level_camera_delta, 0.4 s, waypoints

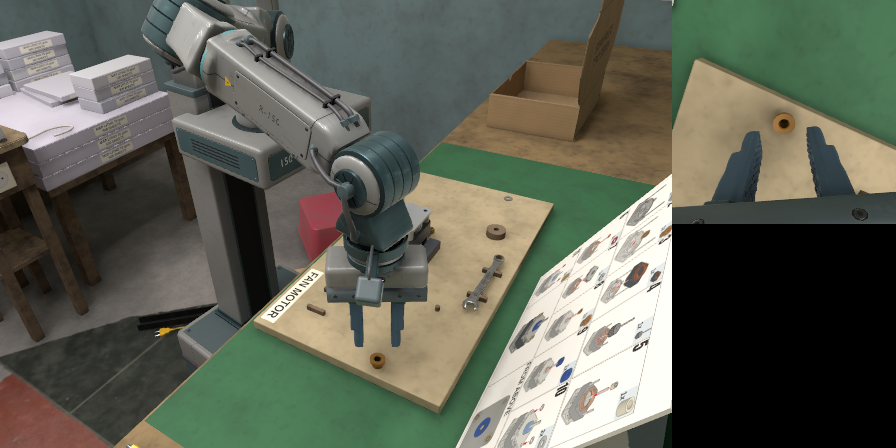R 25 470 461, 0 100 0, -100 0 4, 33. Camera 545, -3 55 83, 100 5 0

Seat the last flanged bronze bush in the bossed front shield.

R500535501500500500500
